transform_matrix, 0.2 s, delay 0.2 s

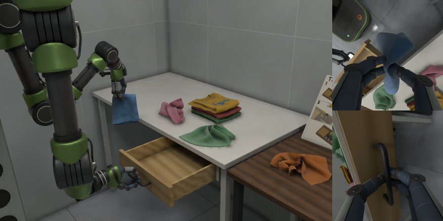R 379 -48 704, 85 -4 -52, -52 4 -85, 0, tips 0 -4 143, 12 2 144, -12 2 144. L 492 224 962, 3 -4 -100, 80 60 0, 2, tips 0 10 142, 12 -10 144, -12 -9 144. Base. Camera -183 -1054 1479, 54 75 -38, 80 -60 -5
right matrix: -0.054 -0.518 0.853 0.379 -0.998 0.038 -0.040 -0.048 -0.012 -0.854 -0.520 0.704; gripper: 0.000; thumb: 0.000 -0.004 0.143; index: 0.012 0.002 0.144; middle: -0.012 0.002 0.144
left matrix: -0.602 0.798 0.035 0.492 0.797 0.603 -0.042 0.224 -0.055 0.002 -0.999 0.962; gripper: 0.002; thumb: 0.000 0.010 0.142; index: 0.012 -0.010 0.144; middle: -0.012 -0.009 0.144
base: 0.000 0.000 0.000

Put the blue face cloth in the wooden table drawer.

right matrix: -0.055 -0.519 0.853 0.372 -0.998 0.037 -0.042 -0.049 -0.010 -0.854 -0.521 0.704; thumb: 0.000 0.014 0.133; index: 0.012 -0.008 0.138; middle: -0.012 -0.009 0.138
left matrix: -0.601 0.799 0.035 0.492 0.798 0.602 -0.042 0.224 -0.055 0.003 -0.999 0.963; gripper: 0.000; thumb: 0.000 -0.005 0.134; index: 0.012 0.003 0.139; middle: -0.012 0.002 0.139
